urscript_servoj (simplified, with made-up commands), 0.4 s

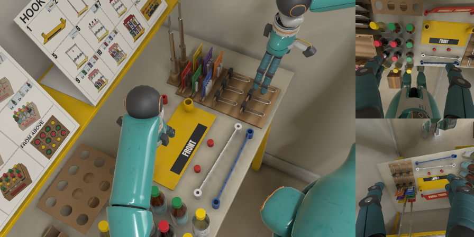R joints 8 130 22 116 132 -86 -48, 314 -328 367, 4 -1 -100, 11 99 0, 126, tips 0 -75 146, 12 74 147, -12 74 147. L joints 109 36 -68 78 -77 101 -22, 473 16 322, 0 0 -100, 0 -100 0, 126, tips 0 75 145, 12 -74 147, -12 -74 147. Torso joints 482. Base. Camera 168 352 1208, 30 -44 -85, -88 -48 -6
right: servoj([0.1317, 2.2699, 0.3807, 2.0229, 2.3064, -1.5029, -0.8394])
right: rq_move(0)
right: set_thumb([0.000, -0.075, 0.146])
right: set_index([0.012, 0.074, 0.147])
right: set_middle([-0.012, 0.074, 0.147])
left: servoj([1.9103, 0.6253, -1.1868, 1.3652, -1.3376, 1.7693, -0.3836])
left: rq_move(0)
left: set_thumb([0.000, 0.075, 0.145])
left: set_index([0.012, -0.074, 0.147])
left: set_middle([-0.012, -0.074, 0.147])
set_torso([0.482])
set_base([0.000, 0.000, 0.0000])

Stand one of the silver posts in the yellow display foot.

right: servoj([0.1278, 2.1940, 0.3585, 2.0275, 2.1526, -1.4476, -0.5712])
left: servoj([1.9130, 0.6262, -1.1859, 1.3662, -1.3372, 1.7704, -0.3823])
set_base([0.000, 0.000, 0.0002])
